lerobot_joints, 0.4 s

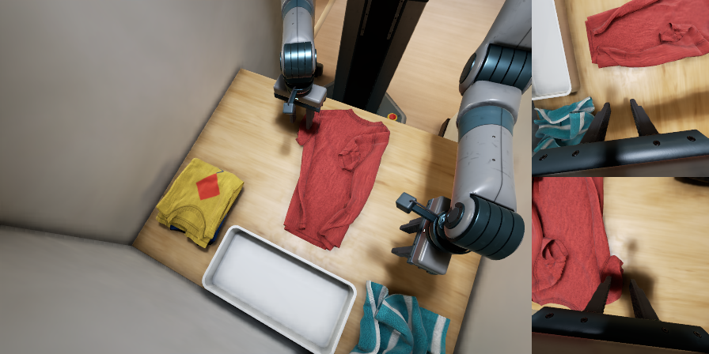R joints -7 3 -17 116 1 -108 26, 367 -148 52, 0 2 -100, -16 -99 -2, 42. L joints 32 -1 -6 77 7 -108 -91, 651 171 132, -1 -8 -100, -99 15 0, 46. Torso joints 930. Camera 789 -23 812, -27 -21 -94, -31 94 -12
{"right_j1.pos": -7.1, "right_j2.pos": 2.5, "right_j3.pos": -16.6, "right_j4.pos": 115.8, "right_j5.pos": 1.5, "right_j6.pos": -107.8, "right_j7.pos": 26.2, "right_grip.pos": 33, "left_j1.pos": 31.6, "left_j2.pos": -1.2, "left_j3.pos": -5.8, "left_j4.pos": 76.6, "left_j5.pos": 7.3, "left_j6.pos": -108.1, "left_j7.pos": -90.9, "left_grip.pos": 36, "t1.pos": 930.2}

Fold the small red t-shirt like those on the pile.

{"right_j1.pos": -8.6, "right_j2.pos": 2.9, "right_j3.pos": -15.4, "right_j4.pos": 111.9, "right_j5.pos": 3.6, "right_j6.pos": -101.4, "right_j7.pos": 25.4, "right_grip.pos": 33, "left_j1.pos": 31.6, "left_j2.pos": -1.2, "left_j3.pos": -5.8, "left_j4.pos": 76.6, "left_j5.pos": 7.3, "left_j6.pos": -108.1, "left_j7.pos": -90.9, "left_grip.pos": 36, "t1.pos": 930.2}
